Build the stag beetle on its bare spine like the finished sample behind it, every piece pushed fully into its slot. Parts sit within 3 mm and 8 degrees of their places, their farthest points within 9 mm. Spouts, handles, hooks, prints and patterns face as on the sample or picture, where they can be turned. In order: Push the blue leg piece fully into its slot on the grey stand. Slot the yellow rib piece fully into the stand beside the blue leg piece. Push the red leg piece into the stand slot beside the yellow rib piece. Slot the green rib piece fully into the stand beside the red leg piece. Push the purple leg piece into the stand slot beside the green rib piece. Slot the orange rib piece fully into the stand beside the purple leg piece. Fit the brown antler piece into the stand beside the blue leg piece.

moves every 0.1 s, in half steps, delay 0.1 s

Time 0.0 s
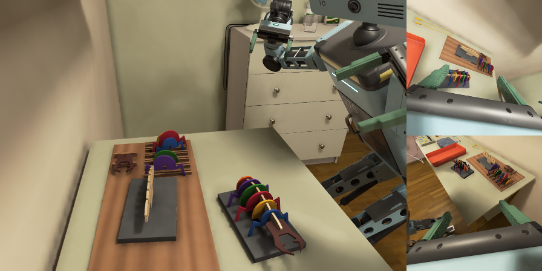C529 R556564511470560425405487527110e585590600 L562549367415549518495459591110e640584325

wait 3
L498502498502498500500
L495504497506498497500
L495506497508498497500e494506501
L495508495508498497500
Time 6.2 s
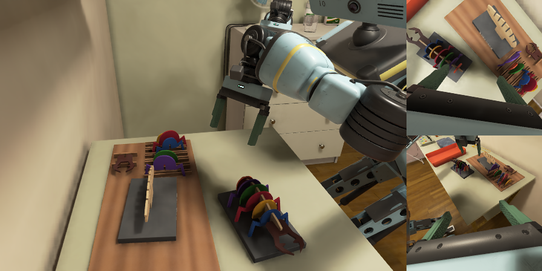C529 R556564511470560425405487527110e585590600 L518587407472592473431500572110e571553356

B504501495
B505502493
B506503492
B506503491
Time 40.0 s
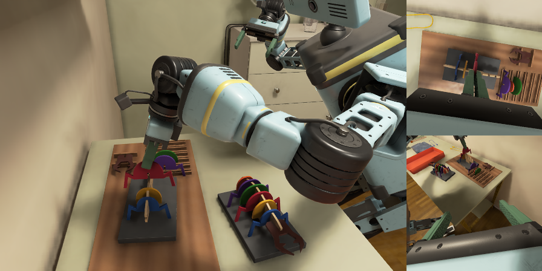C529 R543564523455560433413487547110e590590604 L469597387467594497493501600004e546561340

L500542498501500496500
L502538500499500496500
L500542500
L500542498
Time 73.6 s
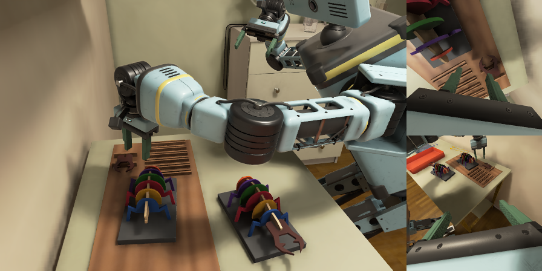C529 R543564523455560433413487547110e591590604 L456610421492599511415487552055e523564370

L486506516511468492500
L486506516513468492500
L486506516513466492500
L486506516511466492500
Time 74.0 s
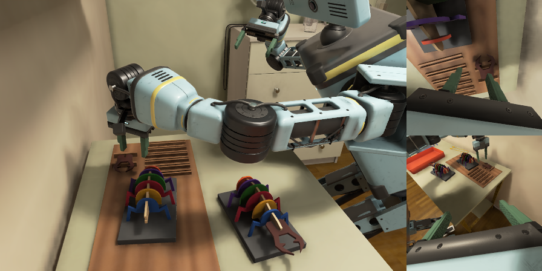C529 R543564523455560433413487547110e591590604 L453612424494598518404490528055e521566373

L486506516511468490500
L484506517513468490500
L481508519513468492500
L474510526509472495500
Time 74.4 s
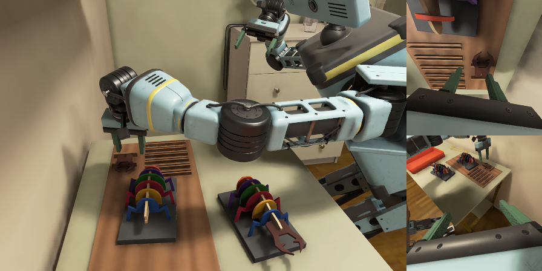C529 R543564523455560433413487547110e591590604 L450613428496597525400496502055e520568377

L466512531507478495500e487498548
L470512529506488497500
L477510520502496500500
L489506510
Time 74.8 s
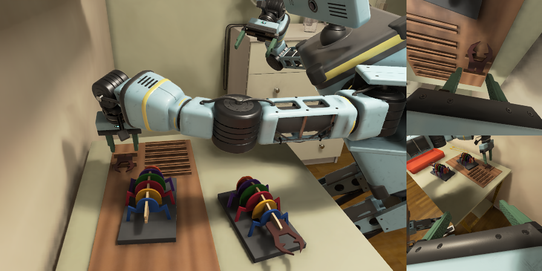C529 R543564523455560433413487547110e591590604 L444615434496595530401500486055e517568386

hold
hold
L502508500
L502520500
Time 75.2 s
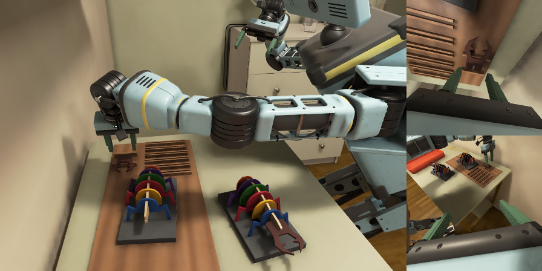C529 R543564523455560433413487547110e591590604 L443616436496595530401500485055e517568389

L502534500
L500542500
L500536500
L500524500
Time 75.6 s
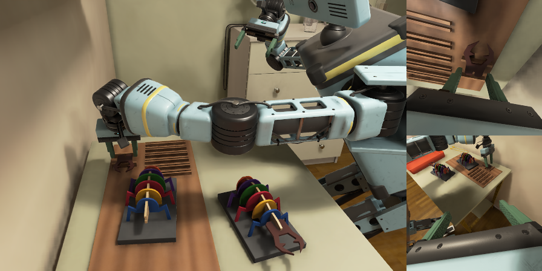C529 R543564523455560433413487547110e591590604 L443624435496595530401500485055e517573389

L500512500
L500506500
hold
L500502500500498500477
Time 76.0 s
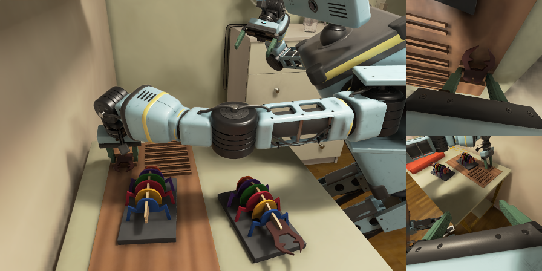C529 R543564523455560433413487547110e591590604 L443626436495595530401500485055e517574389

hold
L500500500
hold
hold
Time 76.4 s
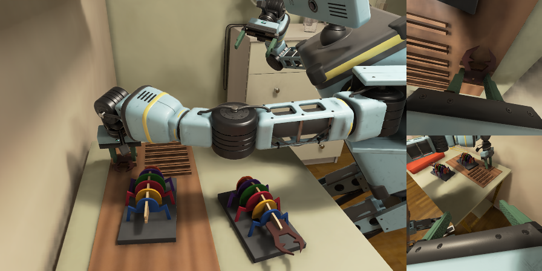C529 R543564523455560433413487547110e591590604 L443626436495595530401500484043e517574388

hold
L500486500
L500468500
L502440500
L502418500
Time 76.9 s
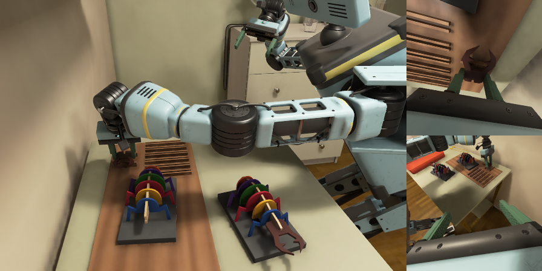C529 R543564523455560433413487547110e591590604 L443620436495595530401500485043e517571388

L500408500e501448508
L500410502
L500432502
L502458500
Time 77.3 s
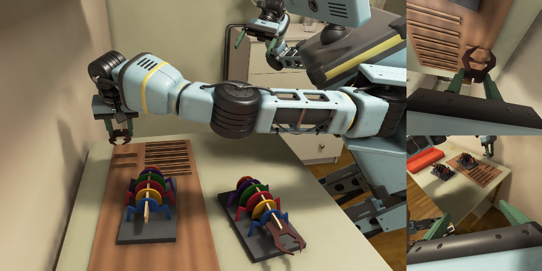C529 R543564523455560433413487547110e591590604 L443603436495595530401500485043e517563390

L500482498
hold
hold
hold
B499503502
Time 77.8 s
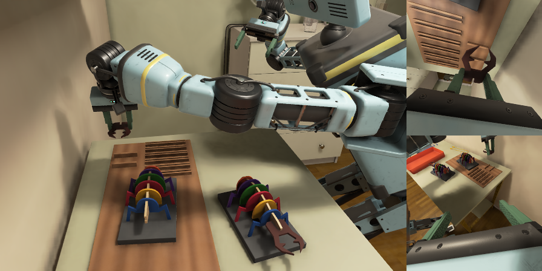C529 R543564523455560433413487547110e591590604 L443599436495595530401500484043e517560391

B498509505
B496515508
B494520511
B492525514
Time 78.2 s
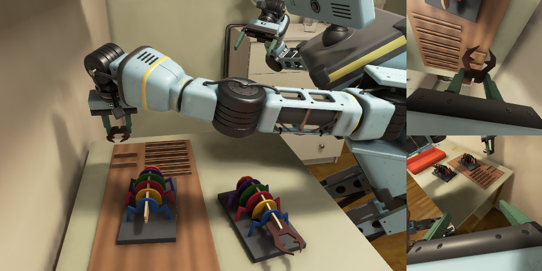C529 R542564517457560433412487545110e589590600 L444599428495595530401500483043e518560386

B491529517
B490532519
B489534520
B489535520
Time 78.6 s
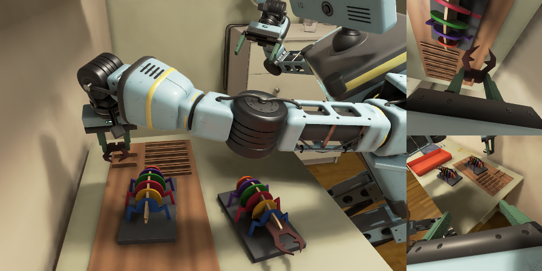C529 R542564499460560430409487540110e584590585 L448599404493595529403500478043e524560368

B490535519
B490534519
B490531518
B491528516
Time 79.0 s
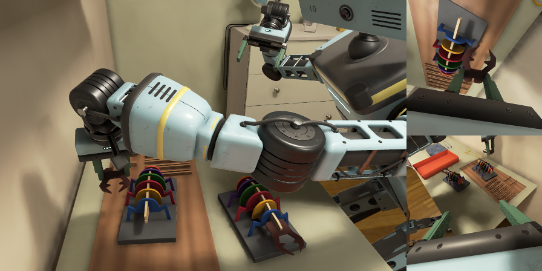C529 R542564475465560428407487534110e578590562 L455599375491595529404500471043e534560341

B493524513
B495519511
B496513508
B498507504
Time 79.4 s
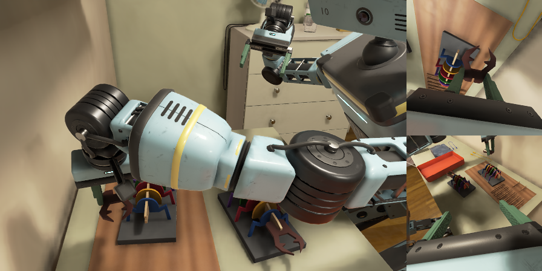C529 R543564464467560427406487531110e576590553 L459599361490595529405500468043e538560331

L501498504
hold
hold
hold
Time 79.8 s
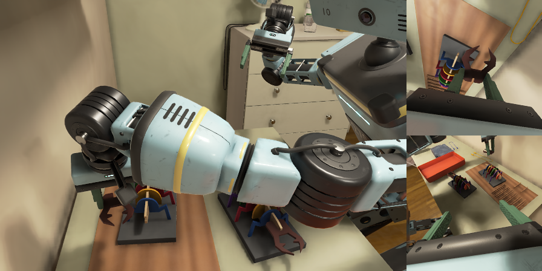C529 R543564463467560427406487531110e576590550 L459599360490595529405500468043e539560328

hold
R493504493502504498460 L500492500
R481508485501508496460 L500486500
R467514471503516493460 L504488499500504500500
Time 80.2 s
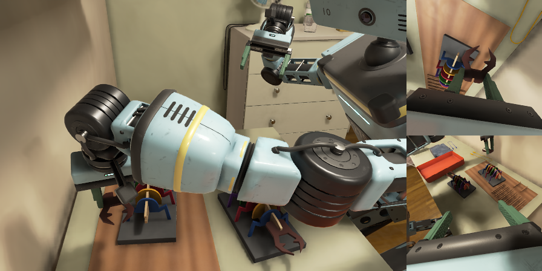C529 R542565462467561428406488533098e575590550 L459598360490595529405500468043e539560328

R455520458504524489460 L508496497500506500500
R444524450506528487460 L513504494500510500500
R439528446508530487460 L521514491500514500500
R439530445508532487466 L525528490502518500500
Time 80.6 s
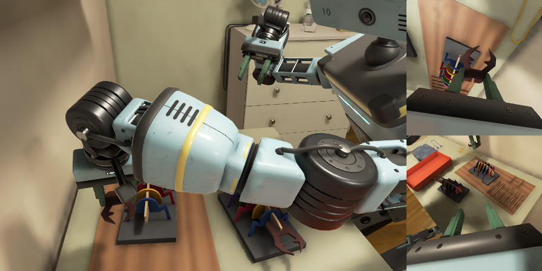C529 R531569453460566437413494548040e565587543 L462597359492595529404500473043e540559327

R439528445508532487500 L526538488502520500500
R437528445508532487500 L526546488502520500500
R437528445506532485500 L527548490500518500500
R439530445506534485500 L525548492500512500500
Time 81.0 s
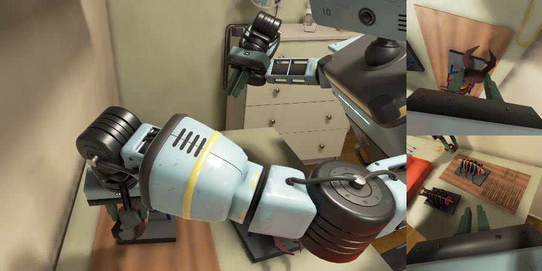C529 R515576439454575452428501570014e548584525 L468607356496595531401500489043e544566317

R441530444508534487500 L521544493500508500500
R441528444508532487500 L518536497
R439528445506532487500 L512528502500502500500e512508484
R441530444508532485500e473474425 L507518507
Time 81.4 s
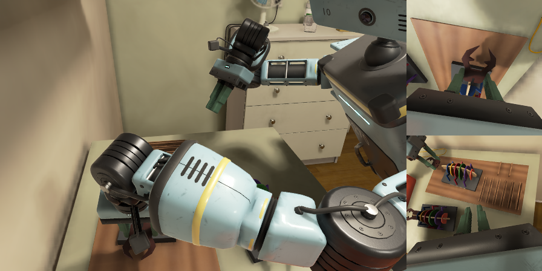C529 R504582429453582466445503583014e541581512 L472615355497595531400500493043e546570313

R441530446508532485500e477462429 L503510508
R441526446506532487500e482468422
R441526444506532487500
R441528444506532485500
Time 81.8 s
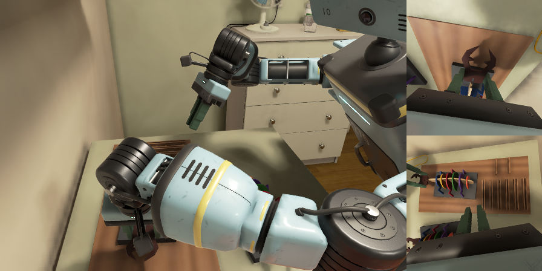C529 R491588417457588482467503594014e536575495 L472617356497595531400499493043e546571313

R443532444506530485500 L502502500
R448536451506528489500
R456540460505522491500
R472536476501512494500
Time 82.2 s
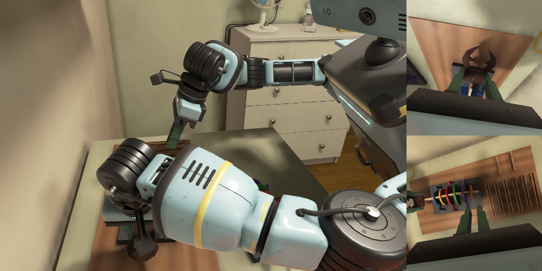C529 R479596406464593495488500599014e535571474 L473617356497595531400500493043e546571312

R486530490500506498500
R495518497
hold
R500500500
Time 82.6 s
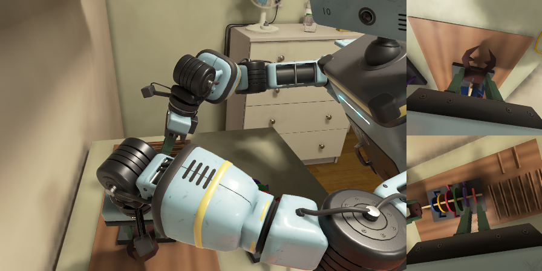C529 R476601404465594497493500600014e536571467 L473617356497595531400500493043e546571312

hold
hold
hold
R498508502500498498500 L499500504
R497516505 L497498507
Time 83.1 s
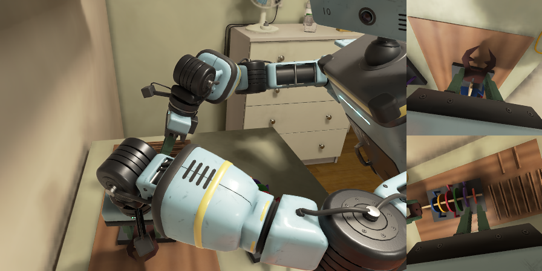C529 R476601404465594497493500600014e536571467 L473617356497595531400500493043e546571312

R491528505500500498500 L497498507
R488536504 L499500506
R486542500 L499500506
R486540498
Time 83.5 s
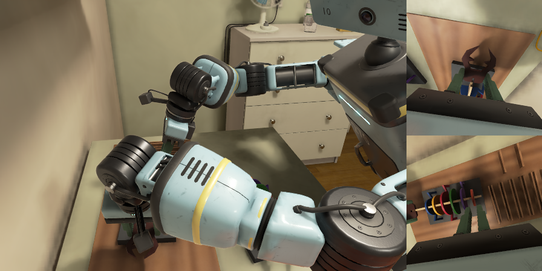C529 R474607405466594497492501600014e536574468 L472617358497595531400500493043e546570313

R490530498 L499500504
R494518499
R496508499
R498504500
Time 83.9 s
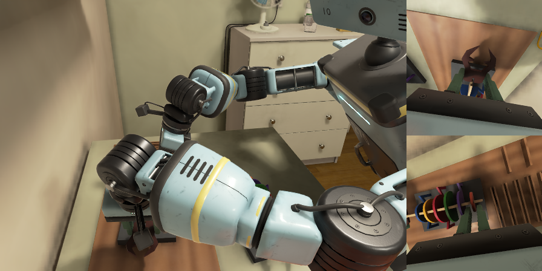C529 R472613405466594497492501600014e536577467 L472617359497595531400500493043e545571314

hold
R500500500500500500486
hold
hold
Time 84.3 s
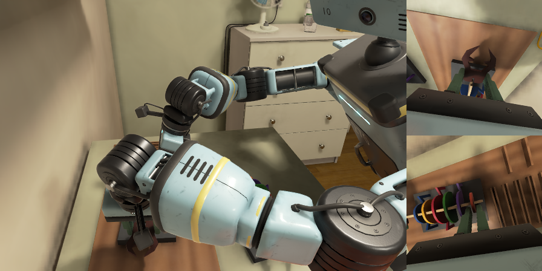C529 R471614405466594497492501600005e536577467 L472617359497595531400500493043e545571314

hold
L500498502
L499498508
R502502498 L498500516
R503502491 L497500521
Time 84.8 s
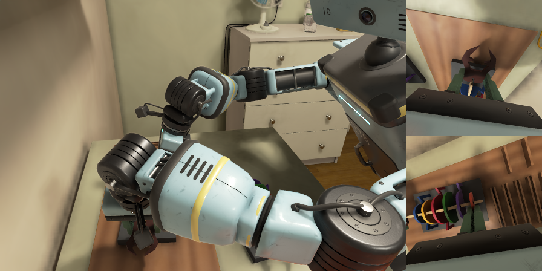C529 R471614405466594497492501600004e536577467 L472616359497595531400500493043e545570314

R504502483 L497500521
R503502481 L497500523
hold
hold
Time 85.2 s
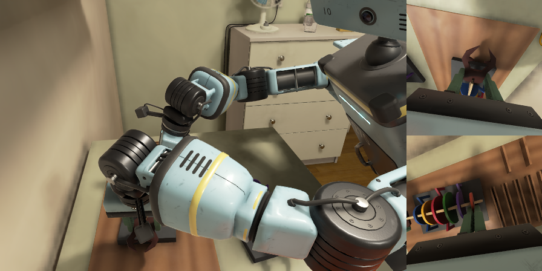C529 R471614405466594499494499600004e536577465 L472616361498596529400500493043e545570316

L499500522506502501500
L500500524508504501500
L500500528
L499500535
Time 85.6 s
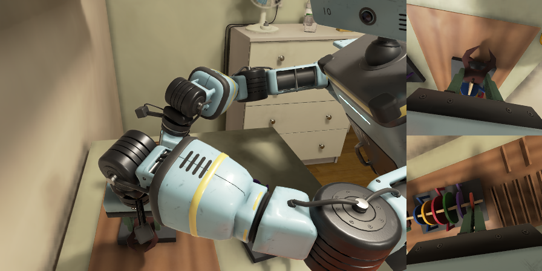C529 R471614405466594499495499600004e536577465 L472616361498595530400500493043e545571315

L498500541
L498498543
L498500539
L499500533
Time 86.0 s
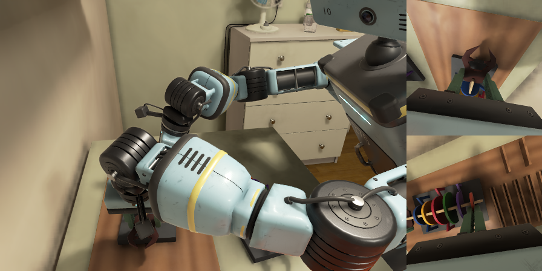C529 R471614405466594499495499600004e536577465 L472616363498595530400500493043e544571317

hold
hold
L503500530
L505500532
L505500534
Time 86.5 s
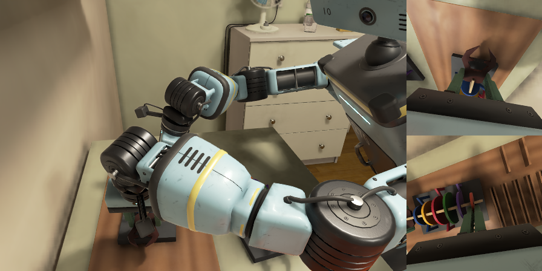C529 R471614405466594499495499600004e536577465 L472616364497595530400499493043e544571317

L503500536
L499498535
L497498535
hold
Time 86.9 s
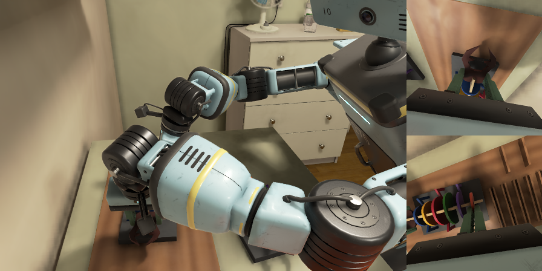C529 R471614405466594499495499600004e536577465 L472617365498595530400500493043e543571318

hold
hold
L497498535
L496498541
L495500545
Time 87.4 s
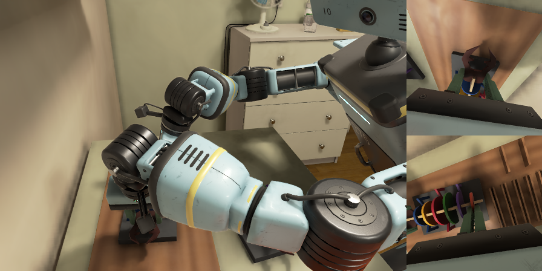C529 R471614405466594499495499600004e536577465 L472616366498595530400500493043e543571318

L494498543
L496498539
hold
hold
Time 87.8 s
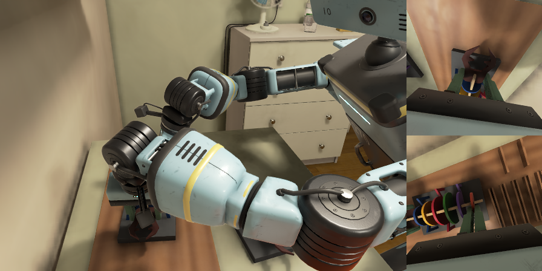C529 R471614406466594500496498600004e536576465 L471617368498596529400500493043e542571320

R504502485 L499498518
R503502493 L499498506
R501502496 L499498504
R501502496498496498510 L499498504504502501512
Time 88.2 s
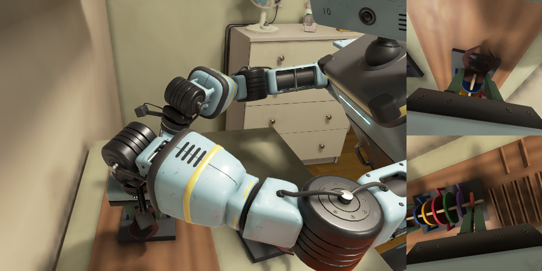C529 R471614406466594498494500600004e536577467 L471617368498595531400500494043e542571320

hold
hold
hold
R502498500
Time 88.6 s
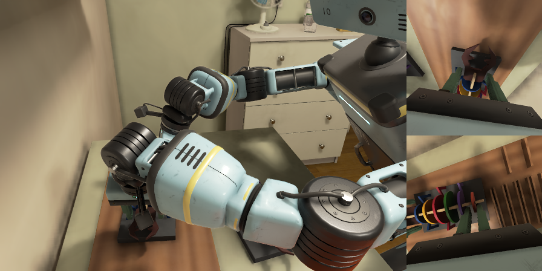C529 R471614405467594497492501600014e536577467 L471616369498595532400500494055e543571320

R504488501 L500488500
R509472503 L502472500
R518448509 L504444499e498468500
R523426519 L508424499e502458498
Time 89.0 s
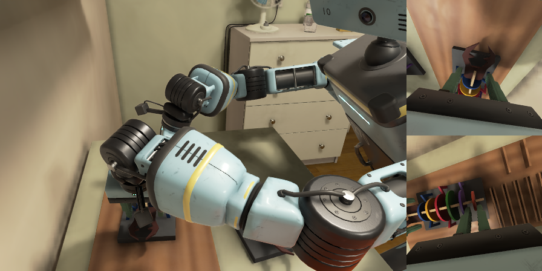C529 R472611406467594496492501600014e536576467 L471613369498595533400500494055e543570319

R523420531 L516414500e505456493
R520426535 L524420500
R515446530 L520440499
R509466519 L514464498
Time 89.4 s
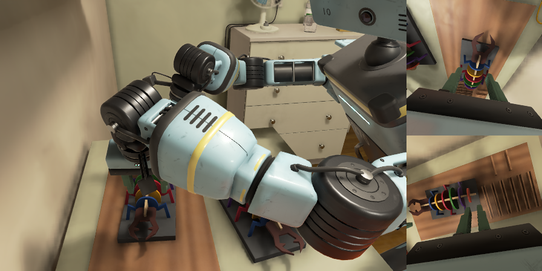C529 R477595411466594496492501600014e535569474 L474596369498595532400499494055e544561318

R503484510 L506484499
hold
hold
hold
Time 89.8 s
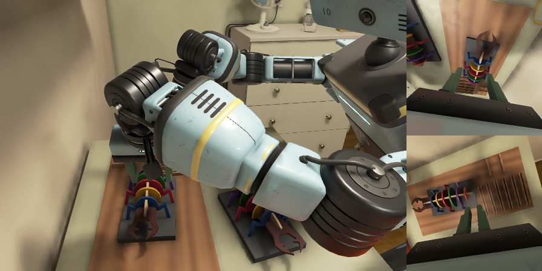C529 R478590414467594496492501600014e534567476 L476591368498595532400500494055e544559317

hold
hold
hold
hold
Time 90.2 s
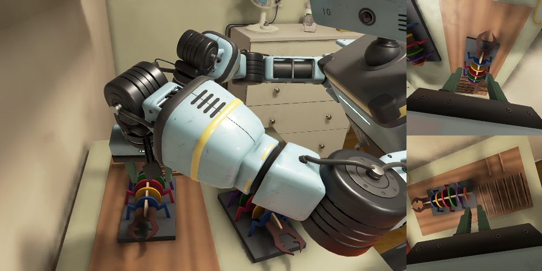C529 R478590414467594496492501600014e534567476 L476591368498595532400500494055e544559317

hold
hold
hold
hold
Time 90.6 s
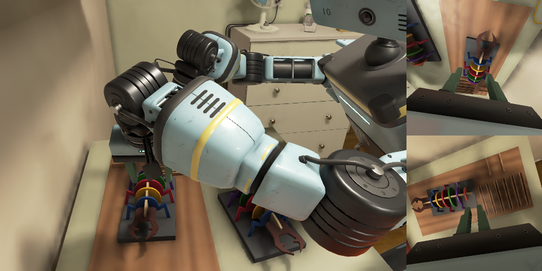C529 R478590414467594496492501600014e534567476 L476591368498595532400500494055e544559317

done
